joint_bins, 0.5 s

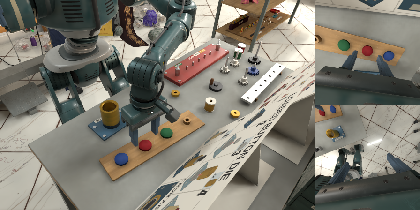R joints 21 127 12 121 -41 99 -148, 256 -329 342, 0 0 -100, 0 -100 0, 110. L joints 86 -5 -91 57 86 -87 62, 515 -74 58, 1 0 -100, 0 -100 0, 58. Torso joints 391. Base. Camera 853 -323 566, -55 48 -68, 63 78 3

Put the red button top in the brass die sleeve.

128 128 128 128 128 128 128 255 120 126 119 122 127 141 125 78 128 128 128 128
